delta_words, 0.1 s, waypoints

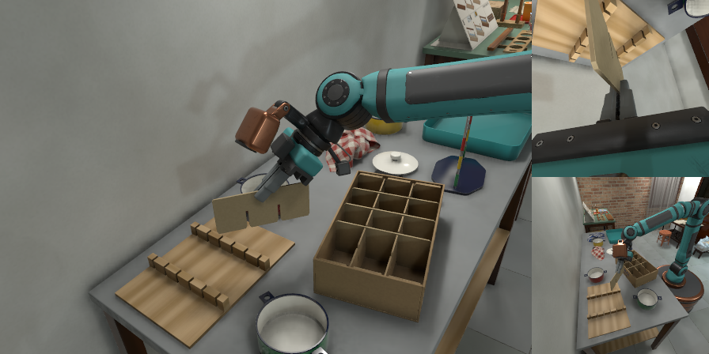R -42 461 661, -70 69 -17, 24 0 -97, 2. Camera 650, -4 54 84, 100 7 0

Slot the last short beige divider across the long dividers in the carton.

R right 77 near 21 cw 15 close 2
